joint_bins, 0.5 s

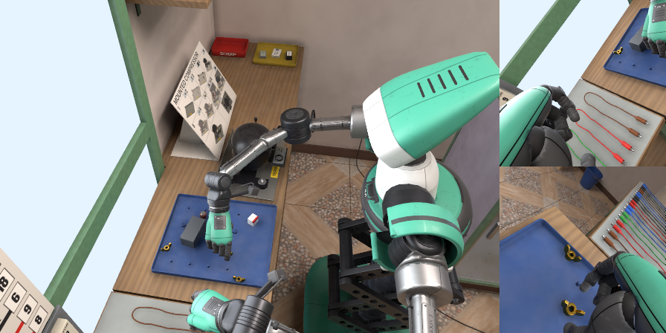R joints 89 7 -84 64 106 -64 -50, 524 128 842, -2 0 -100, -17 99 0, 28, tips 15 17 124, 15 76 125, 6 44 74, -10 40 66, -21 39 60. L joints 108 90 -76 100 105 -74 -17, 488 417 1038, 2 0 -100, -87 49 -2, 27, tips 16 -18 106, 17 -76 107, 6 -43 74, -10 -40 66, -21 -39 59. Torso joints 191. Base. Camera 374 719 1848, 9 -68 -73, -99 -14 0

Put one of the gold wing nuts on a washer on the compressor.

121 126 127 124 124 133 123 46 128 133 128 128 123 128 128 128 128 128 128 128 128 128 128 128 128 128 128 128 128 128 71 128 128 128 128 128 128 128 128 128 128 128 128 128 128 128 128 128 128 128
